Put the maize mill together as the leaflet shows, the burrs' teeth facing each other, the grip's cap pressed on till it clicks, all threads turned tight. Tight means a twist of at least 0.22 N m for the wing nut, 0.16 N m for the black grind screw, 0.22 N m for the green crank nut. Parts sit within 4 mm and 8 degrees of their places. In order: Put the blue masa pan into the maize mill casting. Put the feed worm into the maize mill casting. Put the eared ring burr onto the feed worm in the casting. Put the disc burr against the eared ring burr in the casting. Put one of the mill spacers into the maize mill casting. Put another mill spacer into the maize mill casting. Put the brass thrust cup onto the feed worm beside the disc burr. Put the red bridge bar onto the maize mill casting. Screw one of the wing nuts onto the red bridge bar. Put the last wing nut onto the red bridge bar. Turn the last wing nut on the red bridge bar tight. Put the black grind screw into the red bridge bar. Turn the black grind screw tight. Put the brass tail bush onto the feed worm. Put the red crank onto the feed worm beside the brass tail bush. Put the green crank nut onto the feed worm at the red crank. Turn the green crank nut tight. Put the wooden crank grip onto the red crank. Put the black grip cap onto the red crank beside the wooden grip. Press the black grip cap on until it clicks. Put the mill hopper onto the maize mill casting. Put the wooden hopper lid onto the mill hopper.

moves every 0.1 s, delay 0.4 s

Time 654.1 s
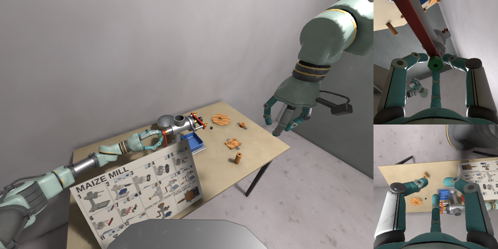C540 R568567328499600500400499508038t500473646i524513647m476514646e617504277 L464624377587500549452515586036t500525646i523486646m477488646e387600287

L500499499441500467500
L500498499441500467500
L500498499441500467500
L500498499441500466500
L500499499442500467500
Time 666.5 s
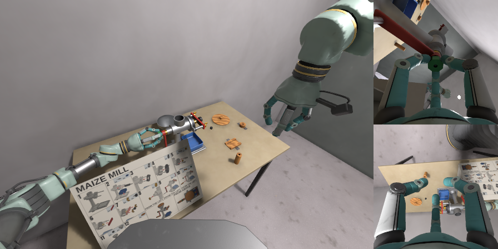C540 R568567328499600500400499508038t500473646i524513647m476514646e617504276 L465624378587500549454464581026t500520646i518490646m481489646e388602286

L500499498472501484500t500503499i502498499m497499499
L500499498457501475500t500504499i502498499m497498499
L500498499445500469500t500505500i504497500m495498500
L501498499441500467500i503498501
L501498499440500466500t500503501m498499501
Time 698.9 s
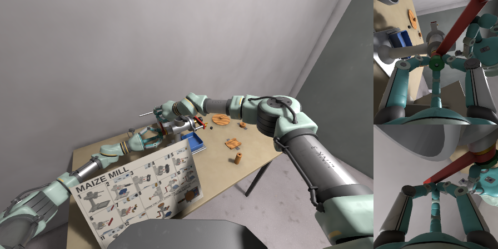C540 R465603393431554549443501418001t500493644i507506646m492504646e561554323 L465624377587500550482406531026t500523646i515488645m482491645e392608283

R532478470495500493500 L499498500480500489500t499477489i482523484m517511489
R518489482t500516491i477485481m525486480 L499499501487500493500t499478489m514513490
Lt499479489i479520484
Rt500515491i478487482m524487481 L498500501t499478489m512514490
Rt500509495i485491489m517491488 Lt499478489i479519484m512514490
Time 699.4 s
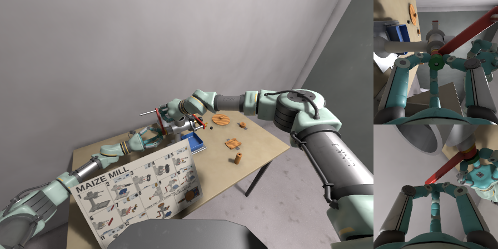C540 R474596386433556548442501418000t500494643i505504644m494503644e573548322 L466624377587499549474415545025t500523645i521493645m489487643e391607283

Rt500502498i492495495m510496494 L500499499500500500500
Rt500496501i501500500m501501499 Li479519485m512515490
Rt500496501i501500500m501501499
R500499498i501500500m501501499 Li479518485m512516491
hold
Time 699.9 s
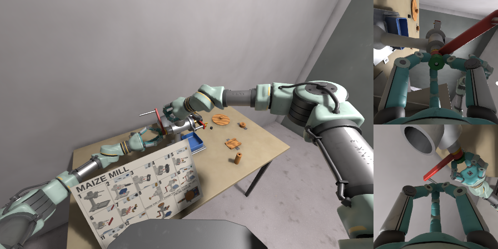C540 R479594382435561546443501418000t500494643i505504644m494503645e577543320 L466624377587499549469422554025t500523645i521493645m489488643e391606284

Rt500502499i497498498m504499498 Lm511517491
Rt500510495i486492491m514493491
R502498497t500518490i477487482m523488482 L500498499498500499500
R505496494499500499500t500517490i478488482m523488482 L500498500494500496500i480518486m512517490
R509494490498500497500t500510495i485492490m515492490 L500498500489500494500
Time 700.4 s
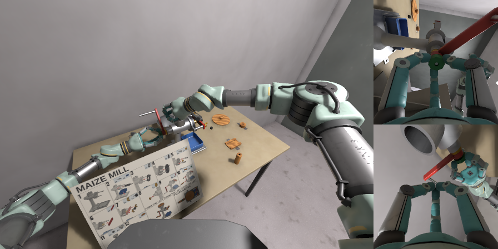C540 R478594382435561546443501418002t500490644i507504645m493504645e577543320 L466624377587499549469421553025t500523645i520492645m488488644e391607283

R511494488497500496500t500503499i494497496m507496496 L500499500486500492500i480517486m511518490
R512494488497500496500t500496502i502501501m499501501 L500499500485501492500
R512494488497500496500t500497501m499501501 L500499500485501492500
R512493488497500496500 L500498500486500492500
R511493487497500496500t500501499i498499498m502499498 L500498500486500492500i484520486
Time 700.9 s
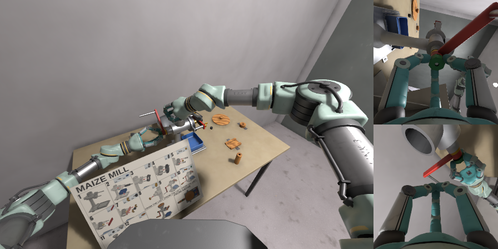C540 R480593380436562546443501418000t500493643i505503644m495503644e578542320 L466624377587499549467425557025t500524646i519491645m486490644e390606283

R516491483496500495500t500511495i487493491m513493491 L500499500480500489500
R527486473494500491500t500518489i478488482m522488482 L500499501467500482500
R538480463491500487500t500517489m521488482 L500499501454500474500i486521487m516515489
R545476455489499484500t500510494i486493490m514492490 L500499500445500469500
R547476453487499482500t500503499i495497497m505497497e519457476 L499499500442500468500t500476487
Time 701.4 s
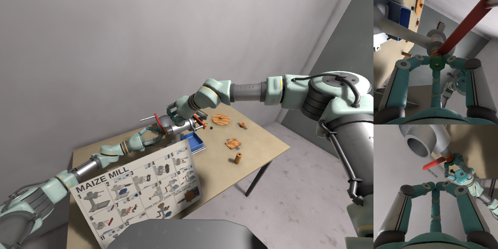C540 R485591376440567543443501418002t500490645i508504645m493504645e581536318 L466624377587499549459442571025t500524646i515489644m482492645e390605284

R548477453487500482500t500496502i503501502m497501502e517458475 L499500501441501467500t500477488i487522487
R547476453487500482500 L499500501442501467500
R547476453487500482500 L499501501442501467500
R547476453487500482500t500502499i498499499m502499499 L499501500446500470500
R547477453487500482500t500511494i486493491m514492491 L500502500456500476500
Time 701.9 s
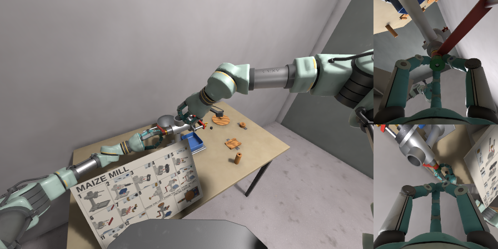C540 R500584361453581534443501418000t500493644i506503643m495503644e590523311 L466624378587499549451509587025t500524645i515489644m482492645e388601287

R547476453487500482500t500519489i477487482m523487482 L500502500466500482500
R547476453487500482500t500517489m522487482 L500503499473501486500t500476488m514517490
R545478456488500483500t500510494i486492490m514492489 L500503499478501488500
R538481463490500486500t500503498i494497497m506496496
R528486472492500490500t500497501i502501501m498501501 L500503499492500496500t500477488m513517490
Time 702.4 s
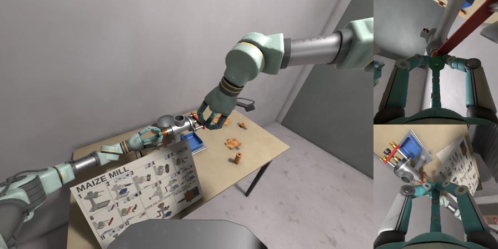C540 R520575341476595518443501418000t500492644i507503644m494503644e596507299 L465623378587499550474584548025t500523645i517490645m483490645e387595290

R515492484495500494500t500497501i502501501
R506496493
Rt500502499i498499499m502499499
Rt500511494i487493491m513492491
Rt500519489i477488482m523487482 Li485521487m512518490
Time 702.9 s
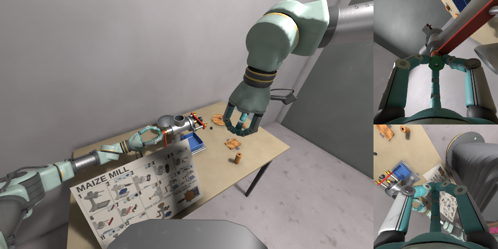C540 R538567324497600502443500418000t500491644i507502644m494503644e601498288 L465623378587499549488596524025t500523645i518490645m484490645e387593292

Ri478488483
Rt500510494i486492491m514492490
R500499500t500503498i494497497m506496496 Lm511519490
R499500501t500497501i502501501m498501501
R499500502i502501501
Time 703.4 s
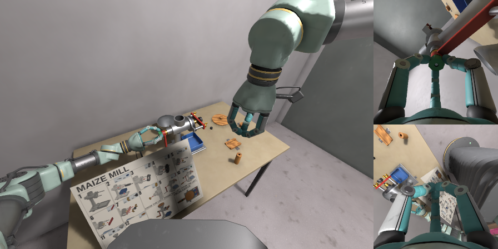C540 R540566322500600500443500418000t500493644i506502643m495502643e601497288 L465623378587499549488597523025t500523645i518490645m484490645e387593292

R499500501
Rt500503499i497498498m503498498
Rt500512494i486492490m514492490
Rt500519488i477487481m523487481
Rt500514492i483491487m517490487
Rt500507496i491495494m509495494 Lm510520490
Rt500499500i499500500m501499500 L500499499500500500500
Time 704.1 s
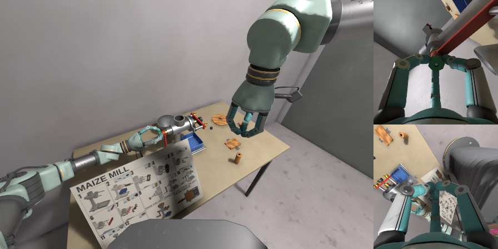C540 R540566323500600500443500418002t500490645i508503644m493503644e600497288 L465623378587499549488597523025t500523645i518490645m484490645e387593292

Rt500497501i502502502m498501502
hold
Rm499500500
Rt500501500 L500498499500500500500
Ri499500500m501500500
Ri498500500m502500500
Rt500501500 L500499499t500477489m511517491
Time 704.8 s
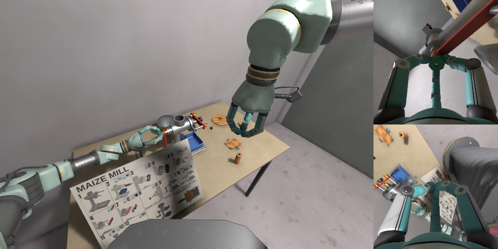C540 R540567323500600500443500418002t500489645i508503644m493503645e600497288 L465623378587499549488597523026t500523645i518490645m483491645e387593291

L500498499500500500500
Rt500501500m502499499
Ri498499499
Rt500501500
Rm503499499
Rt500509496i488494493m513493493 L501500499t500488495i491509495m506507496
Rt500517490i478488484m522488484 L501503498498500499500t500499500i499500500m501500500
Rt500518489i477487482m523488482 L501504498t500502500i501499500m499499500
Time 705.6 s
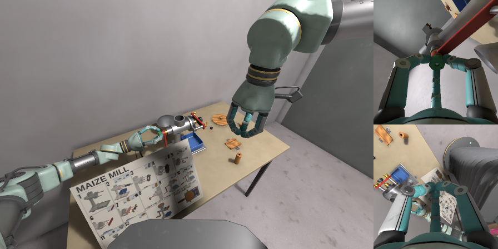C540 R540566323500600500443500418001t500490645i507503645m493503645e600497288 L465623378587499550487596524026t500524645i518491645m483492645e386593291

Rt500511494i485492490m515492490 Lt500503500i503500500m497500500
Rt500504498i494497496m507497496 L501502499499501500500t500503500
Rt500498500i500501500m500501500 Lt500501500i502501499
Ri500501500 Lm500502499
Lt500499500
Rm501499499 Li499502499
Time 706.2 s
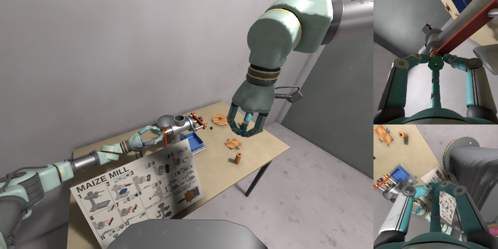C540 R540566323500600500443500418000t500492645i506502644m495502645e600497288 L465624378587499550488597522032t500526646i521488646m481489645e387593291

Rt500509496i489494493m511494493 L502499498m501502499
Rt500517490i479488484m521488484 Lm501503499
Rt500518490i478488483m522488483 Li498502500
Rt500510494i487493490m514492490 L497499497m502503499
Rt500503498i495497496m506497496 L491499493
Rt500498500i502501500m499500500 L484499490m503503499
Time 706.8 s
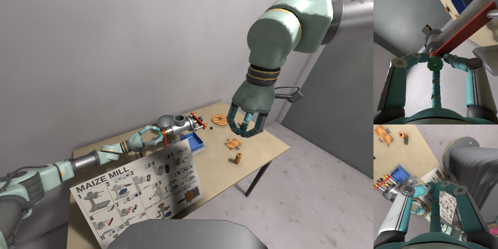C540 R540566323500600500443500418000t500492644i506503644m494502645e600497288 L465624378587499549488597522034t500526646i523489645m479489645e387593291

Rm499500500 L482499488
Rt500499500 L485498490i499500500m504502499
Lt500501501i502497501m497496501
Rt500508496i490494494m510494493 L497497497t500502500i503496501m495494501
Rt500516490i480489485m520488484 Lt500502501i503496501m495494502
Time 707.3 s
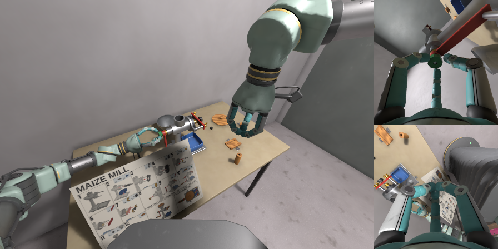C540 R540567323500600500443500418000t500490645i507503644m493503645e600497287 L462624376587500549488597522032t500526646i522491645m479492645e385593290

Rt500519488i476487481m523486480 Li503497501m496496501
Rt500513493i484491489m516490488 Lm498498501
Rt500506497i492495495m509495494
Rt500499500i500500501m501500500
Rt500497501i502501501m498502501
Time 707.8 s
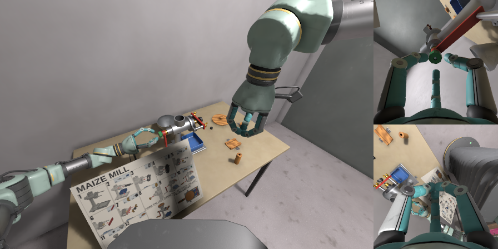C540 R540566323500600500443500418000t500492643i506502643m495502643e601497287 L459624374587499549488597522039t500528646i524487646m477487646e383592287

hold
Rm500501500
Rt500508496i490495494m511494494
Rt500517491i480489485m521489485
Rt500520488i476487481m524487480 L500498499
Rt500513493i484491488m516491488
Rt500506497i492495495m508495494
Rt500499500i500499500m500499500 L501498499
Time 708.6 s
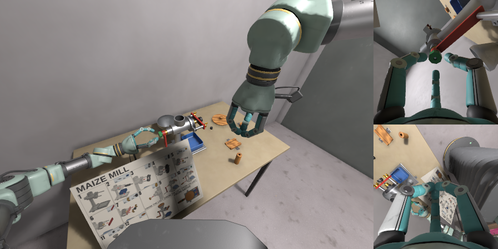C540 R540566323500600500443500418000t500491644i506502644m494502644e601497287 L459624374587499549488597522041t500529647i525486646m475486646e383592287

Rt500497501i502501501m498501501
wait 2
Rt500507497i492496495m508496495 L491497492500500504500t500501500i501499500m499499500
Rt500515492i482490487m519490487 L482494485499500509500
Rt500520488i476487481m524487481 L479487480497500515500
Rt500513492i483491488m517491488 L487481478496501519500t500501500
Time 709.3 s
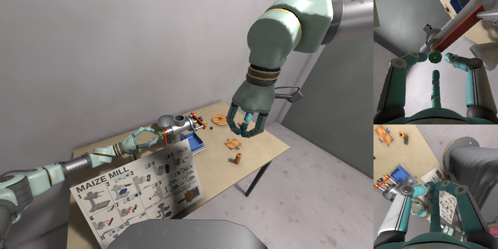C540 R540566323500600500443500418002t500489645i508503644m493503645e601497287 L459624374587499549488597522041t500529647i525486646m475486646e383592287

Rt500506497i491496495m508495495 L502474482496502522500
Rt500499500i499500500m500499500 L515471486496502523500
Rt500497501i502501501m498501501 L527469492496502522500
L533468495495502521500
L538467497495503521500e525420537
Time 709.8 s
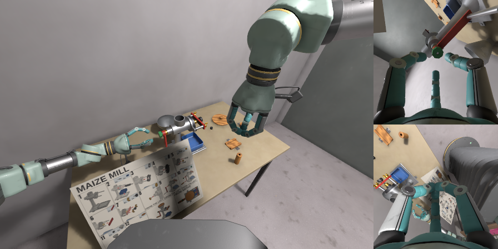C540 R540566323500600500443500418000t500492644i506501643m495502643e601497287 L453621368586516548472594519044t500530647i526485647m474485646e375582283

Rt500507497i492496495m508496495 L540465498495504522500e539410540
Rt500515491i482490487m518490486 L542464499495504522500
Rt500520488i477488482m523487481 L543463499495504522500
Rt500512493i485492489m515492489 L537467499495503520500
Rt500505497i493497496m507496496 L530473499496503517500
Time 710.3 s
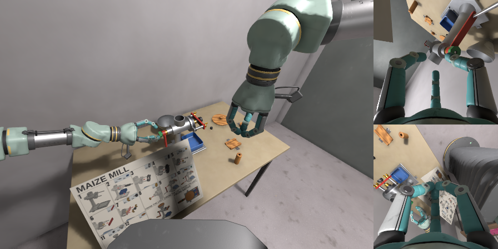C540 R540567323500600500443500418002t500489645i508502644m493503645e601497287 L465609365578545543445582515044t500530647i526485647m474485646e375555291

Rt500498501i501501501m499501501 L519483499497502511500
Rt500498501i502501501m498501501 L510490499498501506500
hold
Ri499500500m501499500
Rt500510494i488494492m512493492
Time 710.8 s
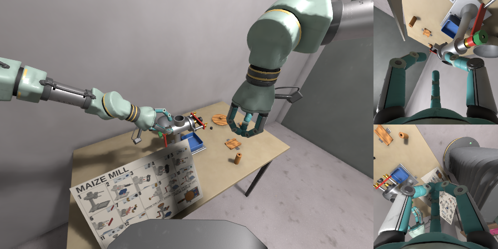C540 R540567323500600500443500418000t500491644i506501643m494502643e600497287 L480597365564568535424564514044t500530647i526485647m474485646e399517303

Rt500518489i478488483m522488483
Rt500518489i478488483m522488482
Rt500511494i486493491m514492490 B501499499
Rt500504498i494497497m506496497 B505493492
Rt500497501i502501501m498501501 B513482479
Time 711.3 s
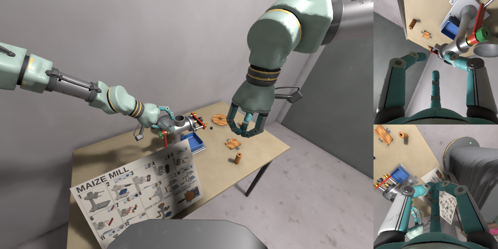C540 R540567323500600500443500418000t500491644i506502643m494502644e601497287 L482596365562571534422562513044t500530647i526485647m474485646e406511304

Ri502501501 B521469465
B528458453
Rt500504498i496498497m504497497 B532452446
Rt500513494i485492490m515491490 B533451445
Rt500520488i476487481m524487481 B530455450
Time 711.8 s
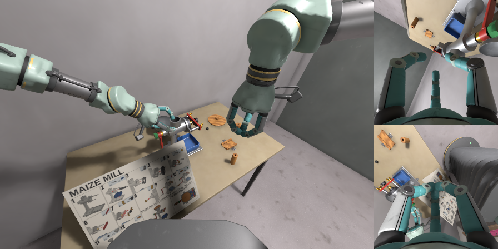C540 R540566323501600501443501418001t500490645i507502644m493502644e601497290 L483596366563570535423562514044t500530647i526485647m474485646e407512304

Rt500513492i484491488m517491488 B524463459
Rt500506497i492496495m508496495 B516475472
Rt500499500i500500501m500500501 B507489486
Rt500498501i502501502m498501502
Ri502501501m498501501
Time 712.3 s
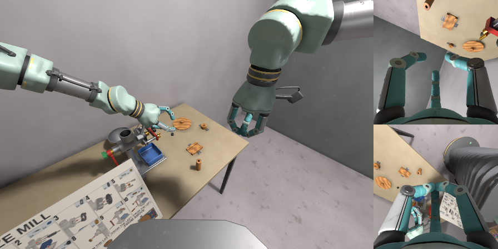C541 R539567322499600499443499418000t500492644i506501643m495501643e595497285 L481596364561571534422561513044t500530647i526485647m474485646e400511299

hold
Rt500508496i491495494m509495494
Rt500516491i481490486m520489486
Rt500520488i476487481m524487480
Rt500514492i483491488m517491487
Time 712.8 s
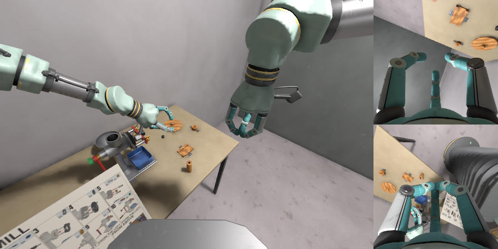C540 R539566322500600501443500418002t500489645i508502645m493503645e601497288 L481595365562570535423562513044t500530647i526485647m474485646e406511304

Rt500507496i491495494m509495494
Rt500500499i499500500m501499500
Rt500497500i502501501m498501501
Ri502501501
hold
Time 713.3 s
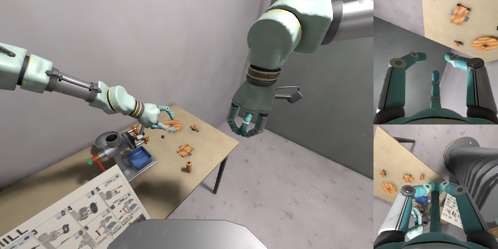C540 R539567322499600500443500418000t500492644i506501643m495502643e600497287 L481596365562571534422561513044t500530647i526485647m474485646e405511304

Rt500504498i495498497m505498497
Rt500513494i484492490m516492489
Rt500520489i476487481m524487481 L502503497500500502500
Rt500516491i480489485m520489484 L506511496498502506500e515502509
Rt500509495i488493491m512493491 L513522493496503512500e528503516
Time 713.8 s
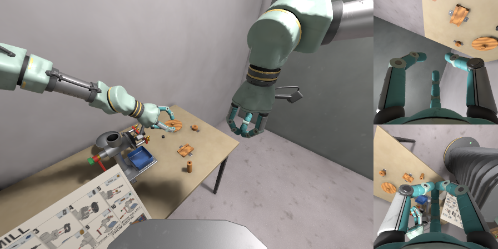C540 R540567323500600500443500418002t500489644i508502644m493503645e600497287 L482596365562571534422562513044t500530647i526485647m474485646e406511304

Rt500502499i496498498m504497498 L519532492495504517500e540505521
Rt500497501i502501501m498501501 L523538492494505520500e550506524
Ri502501501m498500501 L524542491494506521500e556510524
L524542491493506521500e559514523
Rt500504498i496498497m504497497 L524543489493507521500e559520522
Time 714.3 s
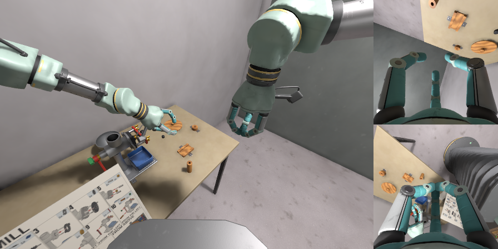C540 R540567323500600500443500418000t500492644i506501643m495502643e601497288 L484601364557576531418555514044t500530647i526485647m474485646e410511306

Rt500513494i485492490m515492490 L524542489492507520500e555527520
Rt500520488i476487481m523487480 L523542490492507520500e550537520
Rt500513493i483491489m516491488 L523543490491507520500e547545518
Rt500506497i492496495m508495495 L523543491491507520500e546551516
Rt500499500i500500501m500500501 L521539491491506518500e542551512
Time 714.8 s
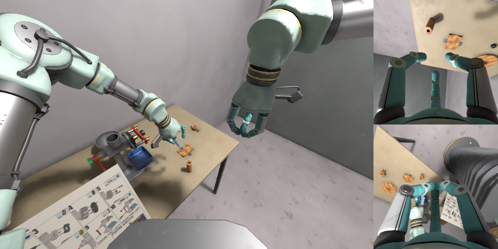C540 R540567322500600500443500418000t500490644i507502643m494502644e600497287 L493620360533593518406530517044t500530647i526485647m474485646e432514315

Rt500498501i502501501m498501501 L517532492493505515500e534546508
Ri502501501 L511521493495504510500e524535505
Ri501501500
Rt500508496i490495494m510494494
Rt500517490i480489485m520489485 L499499498
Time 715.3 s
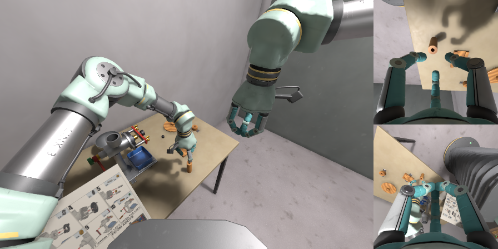C540 R540567322500600500443500418000t500490645i507502644m494502644e600497287 L502638356506600503403505525044t500530647i526485647m474485646e453531322

Rt500519488i476487481m524487481 L499499499
Rt500513493i484491489m516491488
Rt500506497i492496495m508495495
Rt500499500i500501500m500499500
Rt500498500i502502501m498501501
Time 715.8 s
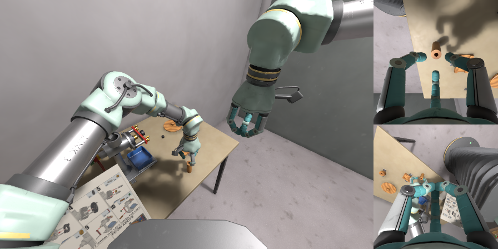C540 R539567322500600500443500418000t500492644i506501643m495502643e600497287 L504642355500600500404500528044t500530647i526485647m474485646e458539323

Rt500498500
hold
Rt500505498i494497497m506497497
Rt500514493i483491489m516491488
Rt500520488i476487481m524487480
Rt500513493i484491489m516491488
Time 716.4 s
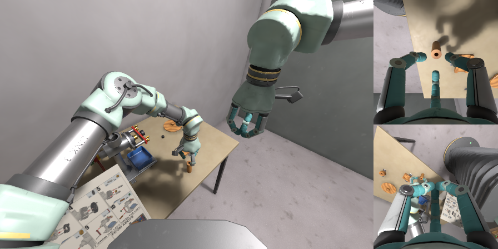C540 R540567322499600500443500418002t500489645i508503644m493503644e600497287 L504642355500600500404500528044t500530647i526485647m474485646e458539323

Rt500505497i492496495m508495495
Rt500498501i501500501m500500501
Rt500497501i502501501m498501501
L498499498
hold
Rt500510495i489494493m511494493
Rt500518490i479489484m521488484
Rt500520488i476487481m524487481
